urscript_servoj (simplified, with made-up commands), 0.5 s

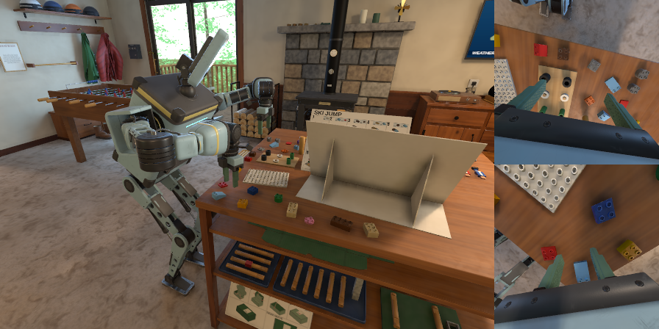R joints 131 39 -97 124 -86 85 20, 416 -138 49, 0 0 -100, 90 -44 0, 50. L joints 139 66 -88 127 106 -100 63, 397 290 146, -1 1 -100, 1 100 1, 110. Torso joints 316. Base. Camera 837 -909 540, -37 82 -43, 91 41 0
right: servoj([2.2845, 0.6841, -1.6960, 2.1570, -1.5020, 1.4805, 0.3487])
right: rq_move(139)
left: servoj([2.4282, 1.1499, -1.5284, 2.2238, 1.8478, -1.7475, 1.0934])
left: rq_move(0)
set_torso([0.316])
set_base([0.000, 0.000, 0.0000])

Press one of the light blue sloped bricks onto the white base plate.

right: servoj([2.3101, 0.7962, -1.6809, 2.2457, -1.4810, 1.5014, 0.3419])
left: servoj([2.4242, 1.1497, -1.5311, 2.2252, 1.8440, -1.7442, 1.0939])
set_torso([0.317])
